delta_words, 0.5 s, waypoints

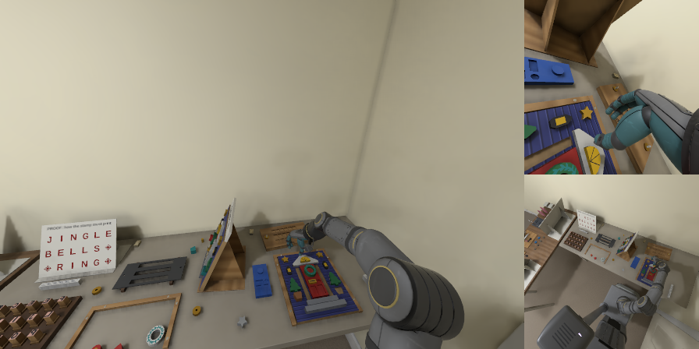R 136 562 539, 0 100 0, -64 0 77, 37, tips 13 14 105, 20 64 105, 5 65 105. Base. Camera 643, 0 39 92, 100 0 0

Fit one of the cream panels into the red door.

R left 1 down 2 away 2 tipaway 0 open 1t500500500i500500500m500500500 B589556501
